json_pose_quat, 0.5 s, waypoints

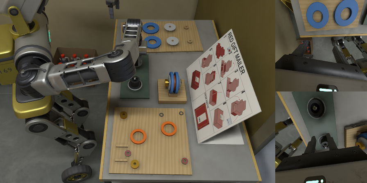R 442 -55 111, 0 0 -100, 95 -33 0, 36. L 441 323 141, 0 0 -100, -54 -84 0, 83. Base. Camera 234 -788 909, 17 57 -80, 96 -29 0
{"right": {"position": [0.442, -0.055, 0.111], "rotation": [0.000, -0.814, -0.581, -0.001], "gripper": 0.036}, "left": {"position": [0.441, 0.323, 0.141], "rotation": [0.000, 0.960, -0.279, 0.001], "gripper": 0.083}, "base": [0.000, 0.000, 0.000]}

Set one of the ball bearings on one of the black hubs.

{"right": {"position": [0.375, -0.239, 0.101], "rotation": [-0.001, -0.822, -0.570, 0.000]}, "left": {"rotation": [0.000, 0.960, -0.279, 0.002]}}
